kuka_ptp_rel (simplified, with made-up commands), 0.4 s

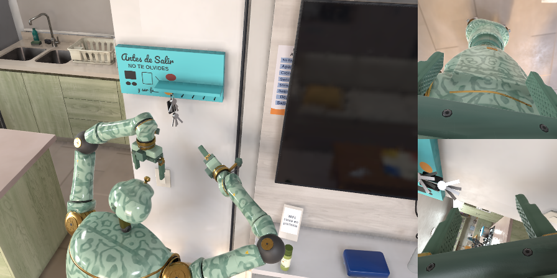R joints 138 53 -106 116 -114 4 107, 505 -61 509, 53 85 5, 49 -26 -84, 72. L joints 159 17 -89 83 -89 146 -159, 280 56 522, 0 0 -100, 0 -100 0, 110. Torso joints 325. Camera -525 -694 1404, 71 43 -56, 52 -85 1

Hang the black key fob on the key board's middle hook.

R: PTP_REL {A1 -0.12, A2 6.58, A3 -3.40, A4 5.27, A5 1.34, A6 11.57, A7 8.90}
R: GRIP(72.8)
